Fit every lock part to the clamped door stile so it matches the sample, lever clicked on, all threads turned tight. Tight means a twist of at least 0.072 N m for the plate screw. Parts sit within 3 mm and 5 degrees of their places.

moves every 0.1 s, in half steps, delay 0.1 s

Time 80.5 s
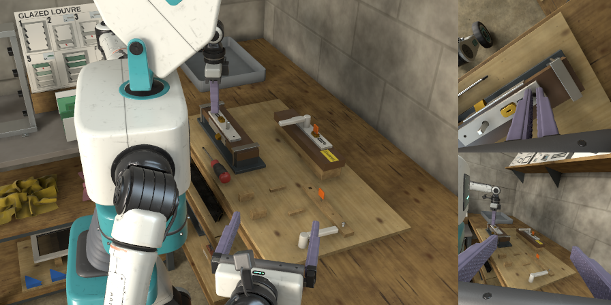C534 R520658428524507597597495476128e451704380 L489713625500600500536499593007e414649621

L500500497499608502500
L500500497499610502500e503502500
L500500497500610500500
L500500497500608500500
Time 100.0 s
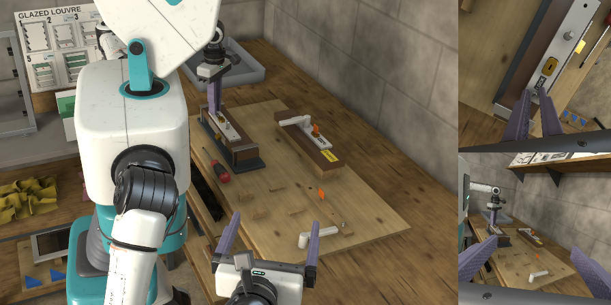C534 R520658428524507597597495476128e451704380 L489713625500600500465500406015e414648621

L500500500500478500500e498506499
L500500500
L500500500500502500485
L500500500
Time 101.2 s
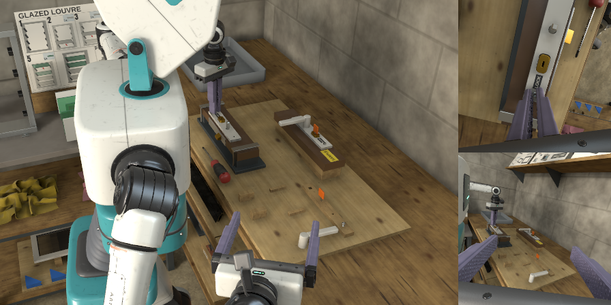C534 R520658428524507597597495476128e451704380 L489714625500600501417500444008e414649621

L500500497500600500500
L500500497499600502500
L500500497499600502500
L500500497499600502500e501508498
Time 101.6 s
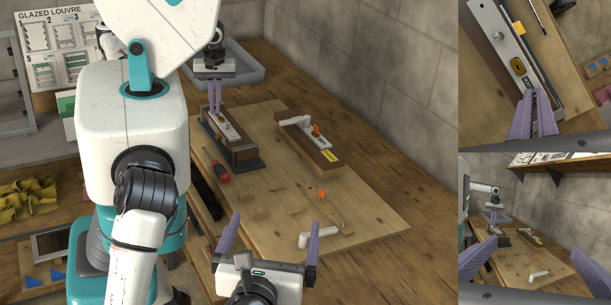C534 R520658428524507597597495476128e451704380 L489714625500600501404500527007e414648621

L500500497499602502500
L500500497499602502500
L500500497500600500500
L500500497500600500500
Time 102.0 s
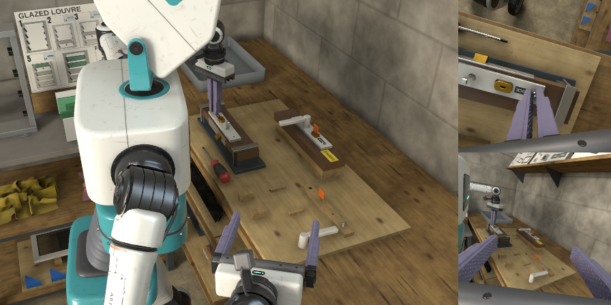C534 R520658428524507597597495476128e451704380 L489714625500600501450499587007e414649621

L500500497499600502500
L500500497499600502500e503504500
L501500498499600502500
L501500498500600500500
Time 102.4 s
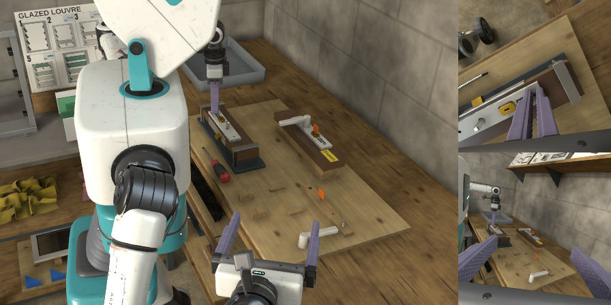C534 R520658428524507597597495476128e451704380 L489714625500600500516500599007e414649621

L500498497498600499500
L500498497498600499500
L500498497500602500500e498502499
L498498499500602500500
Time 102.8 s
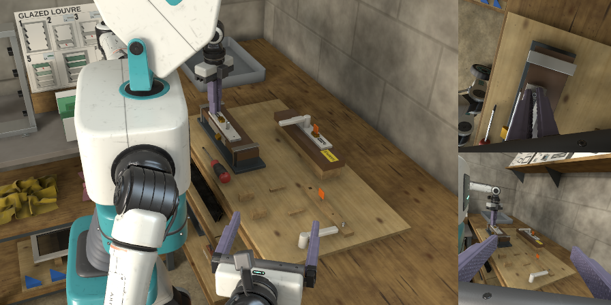C534 R520658428524507597597495476128e451704380 L489714625500600500586500552008e414649621

L500498500500594500510
L500498500500558500507
hold
hold
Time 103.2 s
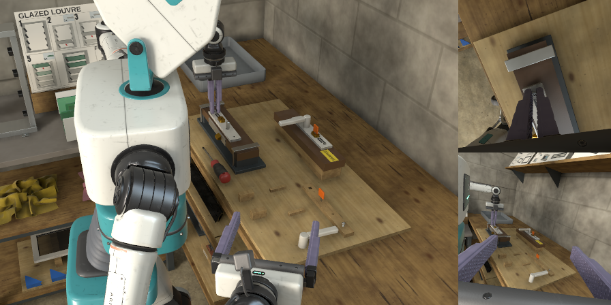C534 R520658428524507597597495476128e451704380 L489714625500600500598500519008e414648621

hold
hold
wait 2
L500490500
L500476500
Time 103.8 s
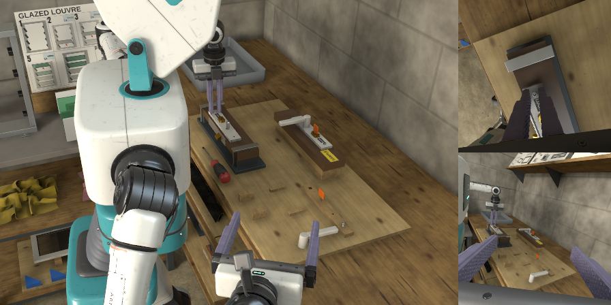C534 R520658428524507597597495476128e451704380 L489713625500600500598500519015e414648621

L500460500
L501452496
L515456476
L532466454500500500512
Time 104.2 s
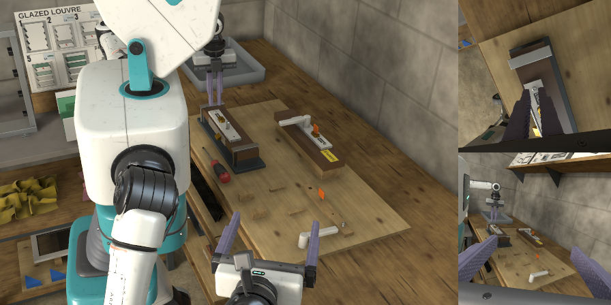C534 R520658428524507597597495476128e451704380 L489704624501600500598499519015e416648622

L543478437499490502500
L549486429499478502500
L550494427500470500500
L550496427500466500500
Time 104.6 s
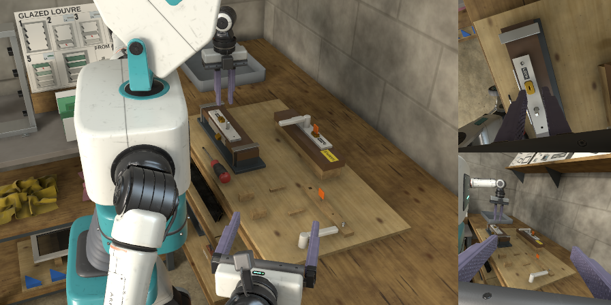C534 R520658428524507597597495476128e451704380 L501699608500600500594500533027e429645625

L548498426500464500500
L547502428498464499500e571482499
L549502429498464499500e574480496
L549502429498464499500e577480491
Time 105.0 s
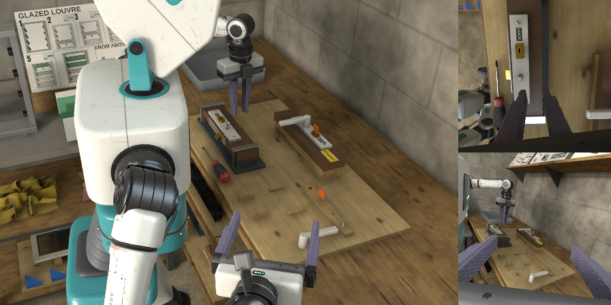C534 R520658428524507597597495476128e451703380 L512699592500600500582500557027e446641626

L549504429498464499500
L549502429498464499500
L549504429500464500500
L549506429500464500500
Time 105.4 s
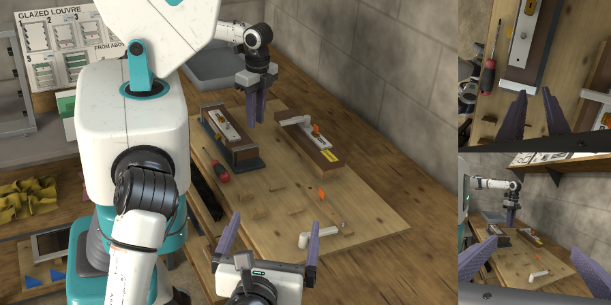C534 R520658428524507597597495476128e451704380 L522700578500600500566500575027e464638622

L549506429498464499500
L549506429498464499500e569486465
L549508429498464499500
L549508429498464499500
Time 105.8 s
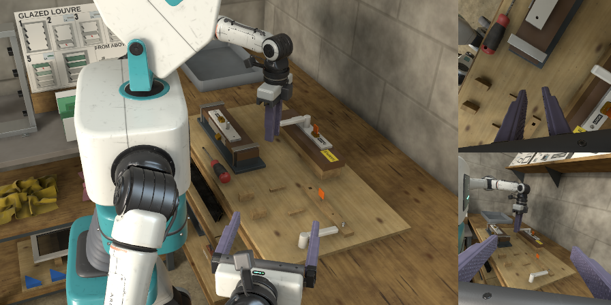C534 R520658428524507597597495476128e451704380 L533702562500600500542500591027e481635613

L549508429500464500500
L549510429501466498500
L548512431500466497500
L548510431498464499500e552496441
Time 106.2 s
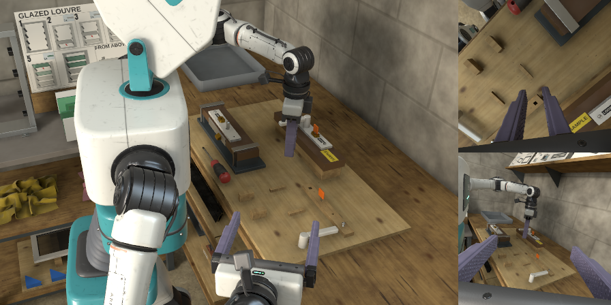C534 R520658428524507597597495476128e451704380 L544704546499600501516499599027e496635601

L548510431498464499500e551498436
L549512429500464497500e548504433
L549516429500464497500e544504428
L548516431498466499500
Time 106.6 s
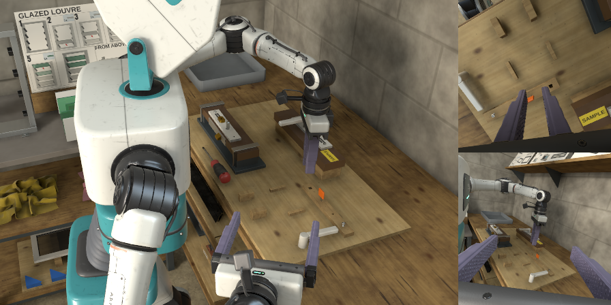C534 R520658428524507597597495476128e451704380 L556707529500600500484499599027e508635585

L549516429498468499500
L550518427498470499500
L549524429501480498500
L545528434501492498500
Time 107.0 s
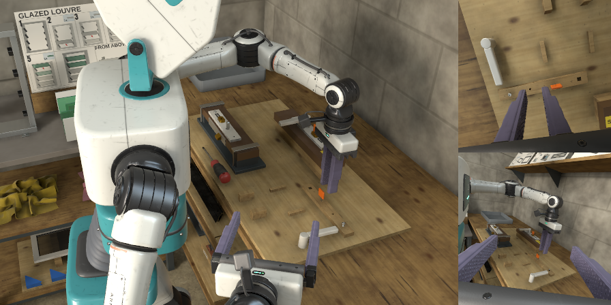C534 R520658428524507597597495476128e451704380 L566711515499600500464500593027e515639566

L535532451500498497500
L522528471
L511516488
hold
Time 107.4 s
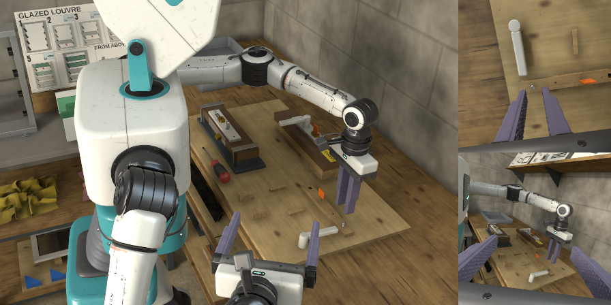C534 R520658428524507597597495476128e451704380 L573717506500600500462500593027e517643556

hold
L499500502
hold
L500502500
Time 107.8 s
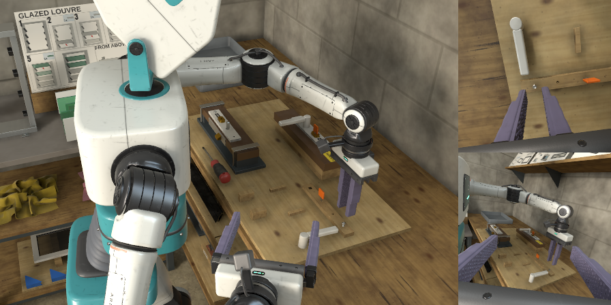C534 R520658428524507597597495476128e451704380 L573717506500600500462500593027e517643556

L500510500
L500520500
L500528500e501506496
L500532500
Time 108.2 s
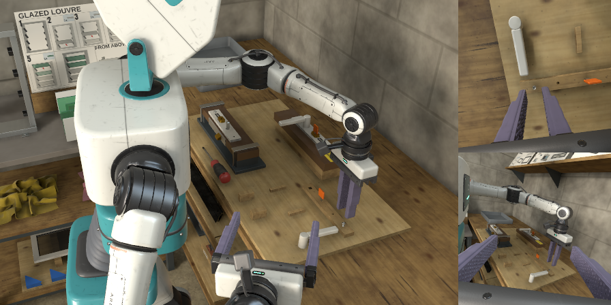C534 R520658428524507597597495476128e451704380 L573721506500600500463500593027e517645556

L500530500
L500528500
L500520500
L500514500
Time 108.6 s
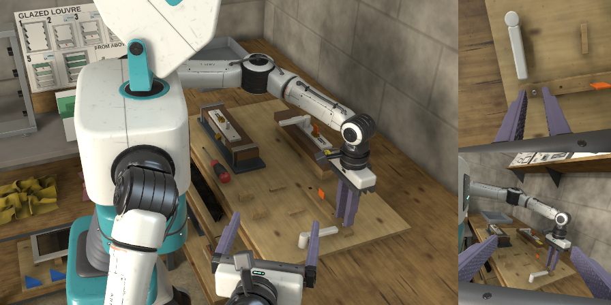C534 R520658428524507597597495476128e451704380 L573727505500600500463500593027e517648555

L500508500
L500506500
hold
L500500500500500500473
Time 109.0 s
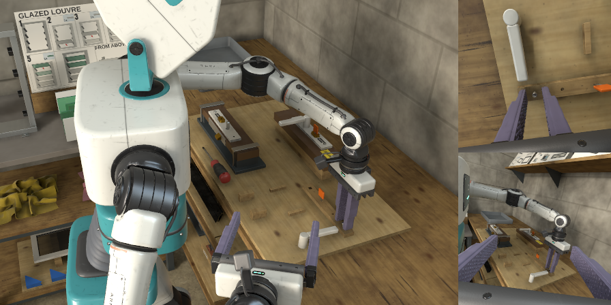C534 R520658428524507597597495476128e451704380 L573728505500600500463500593027e517649555

hold
hold
hold
hold
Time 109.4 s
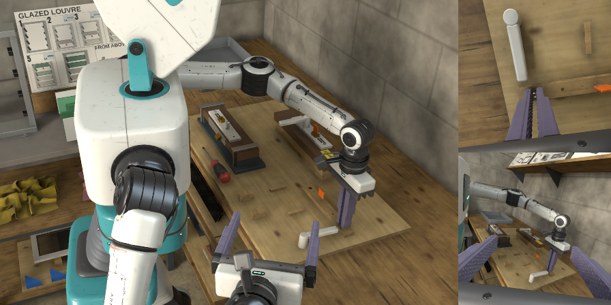C534 R520658428524507597597495476128e451704380 L573728505500600500463500593008e517649555

hold
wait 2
L500492500
L500482500
L500470500
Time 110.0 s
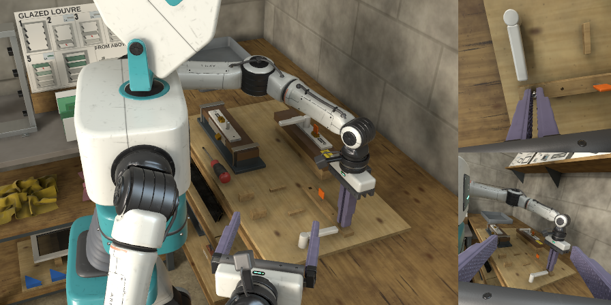C534 R520658428524507597597495476128e451704380 L573725505500600500463500593008e517648555

L498462503
L485456519
L471456535499496502500
L460460550499484502500e486468572
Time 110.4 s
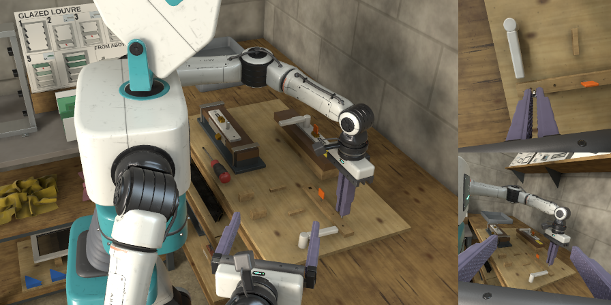C534 R520658428524507597597495476128e451704380 L568716511501600500460501591008e516642563

L453470555500472503500e480468573
L455478556500466503500
L455482556500464503500
L455482556502464501500
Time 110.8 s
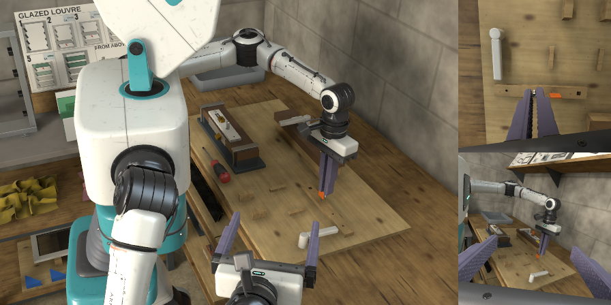C534 R520658428524507597597495476128e451704380 L558711523500600500437500578008e511637579

L453484555502464501500
L455486553499464502500
L456486555499466502500
L455488556502466501500
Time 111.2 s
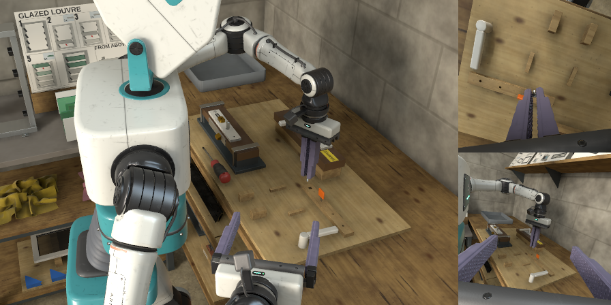C534 R520658428524507597597495476128e451704380 L549708534500600500421501561008e502635593

L455490556502464501500e456484552
L455490556502464501500
L455490556499464502500
L455492556499466502500
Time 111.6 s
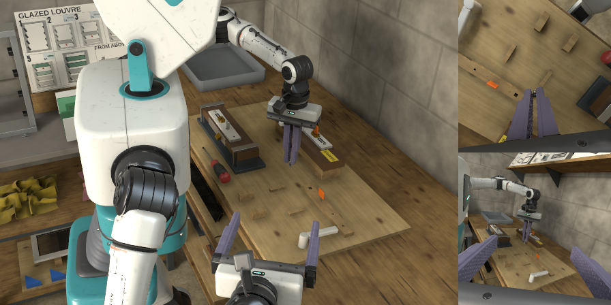C534 R520658428524507597597495476128e451704380 L539705547501600500407501536008e491632605

L453492555502466501500
L453492555502464501500
L455494556502464501500
L454496558500466503500
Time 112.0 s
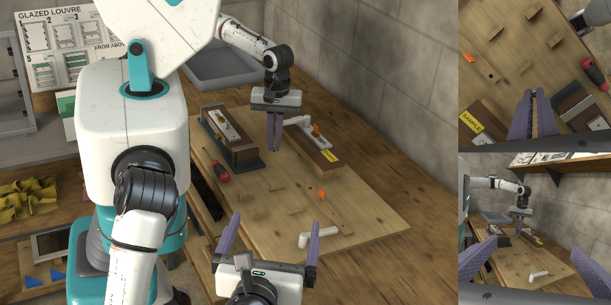C534 R520658428524507597597495476128e451704380 L528704559501600500400500509008e478633615

L454496558499466502500
L455498556500464500500
L455498556502464501500e432506526
L455500556502466501500
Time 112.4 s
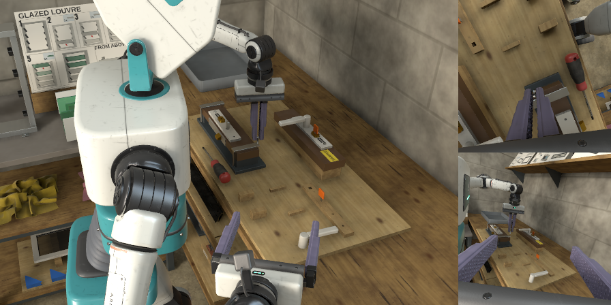C534 R520658428524507597597495476128e451704380 L517703572500600500402500482008e462635622

L454502558502468501500
L451510561502474501500
L452514559500484500500
L462520544
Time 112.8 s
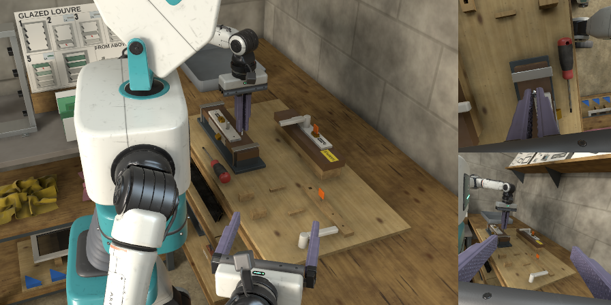C534 R520658428524507597597495476128e451704380 L507705585500600500407500463008e444641626

L477522527
L490516513502500501500
hold
hold
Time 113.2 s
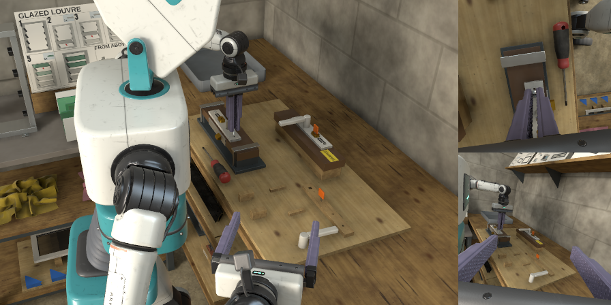C534 R520658428524507597597495476128e451704380 L503708588500600500407500462008e439643626

hold
L501500498503500500500
L501502498508500496500
L501506498508500496500
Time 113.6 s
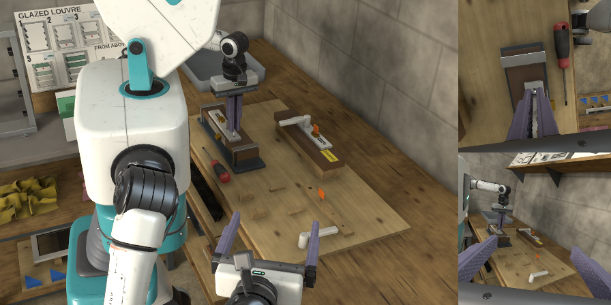C534 R520658428524507597597495476128e451703380 L504708588501600503407502462008e439643626

L501510498
L502512501
L502510501
L500500500
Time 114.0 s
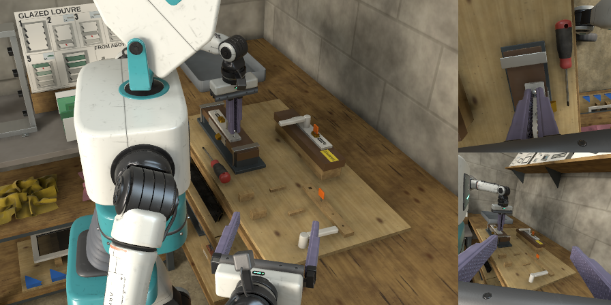C534 R520658428524507597597495476128e451703380 L504710588502600505407504463008e440643626

hold
hold
hold
hold
hold
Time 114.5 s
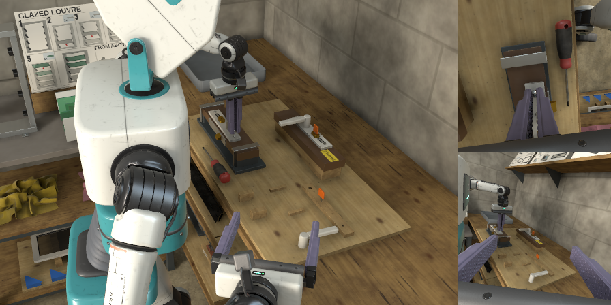C534 R520658428524507597597495476128e451704380 L504710588502600505407503463008e440643626

hold
L500498503
L500496503
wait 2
L501504498
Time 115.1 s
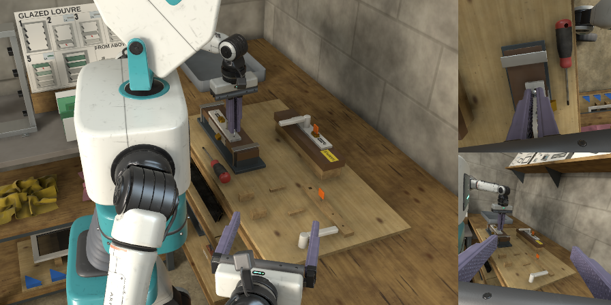C534 R520658428524507597597495476128e451703380 L504709588502600505407503463008e440643626

L500508500
L500510500
L499512502
L500500500
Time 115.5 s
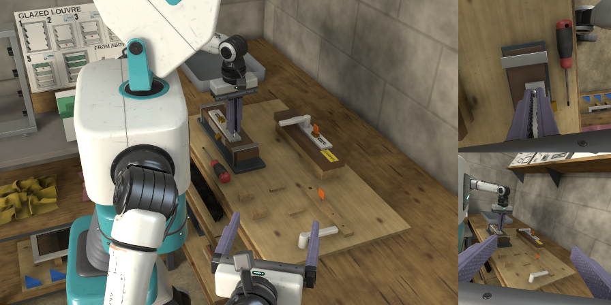C534 R520658428524507597597495476128e451703380 L504710588502600505407504463008e440643626

hold
hold
L499500502
hold
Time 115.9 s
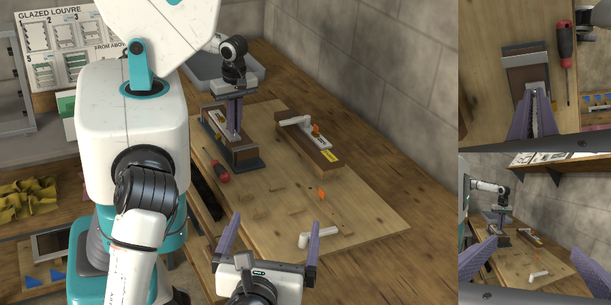C534 R520658428524507597597495476128e451704380 L504710588502600505407503463008e440643626

hold
L500500500501500498500
L500498500507500498500
L500496500507500498500
